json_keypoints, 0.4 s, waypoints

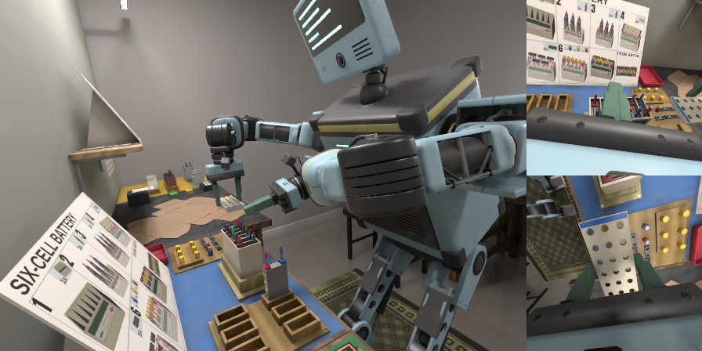R 452 -273 165, 0 1 -100, 100 0 0, 59. L 465 -67 195, 93 -24 -27, -25 -97 -1, 0. Base. Camera 675 485 408, -41 -88 -22, -89 44 -10
{"right": {"points": [451.9, -273.9, 284.9, 412.1, -272.6, 164.9, 491.6, -272.6, 164.9]}, "left": {"points": [352.5, -38.6, 226.6, 462.2, -76.6, 194.7, 467.2, -57.2, 194.8]}, "base": [0.0, 0.0, 0.000]}

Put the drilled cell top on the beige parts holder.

{"right": {"points": [445.4, -308.8, 195.4, 410.2, -307.9, 75.5, 479.9, -307.9, 75.3]}, "left": {"points": [353.4, -39.0, 216.2, 463.1, -77.3, 184.3, 468.1, -57.4, 184.4]}, "base": [0.1, 0.1, 0.000]}
